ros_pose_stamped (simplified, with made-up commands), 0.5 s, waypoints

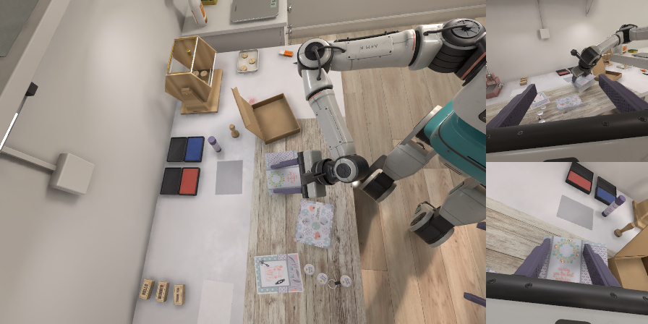R 521 -365 78, 43 -60 -67, -60 -75 28, 68. L 392 76 252, 41 -91 -8, -91 -41 4, 128. Camera 653 -155 826, -11 -41 -91, -74 64 -20
right_pose: {position: {x: 0.5210, y: -0.3647, z: 0.0785}, orientation: {x: 0.880, y: -0.251, z: 0.317, w: 0.250}}
right_gripper: {position: 0.0678}
left_pose: {position: {x: 0.3917, y: 0.0758, z: 0.2521}, orientation: {x: 0.623, y: -0.386, z: 0.562, w: 0.383}}
left_gripper: {position: 0.1280}

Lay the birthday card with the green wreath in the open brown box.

right_pose: {position: {x: 0.4235, y: -0.4591, z: 0.0789}, orientation: {x: 0.900, y: -0.177, z: 0.340, w: 0.206}}
right_gripper: {position: 0.0628}
left_pose: {position: {x: 0.3917, y: 0.0759, z: 0.2517}, orientation: {x: 0.624, y: -0.385, z: 0.562, w: 0.383}}
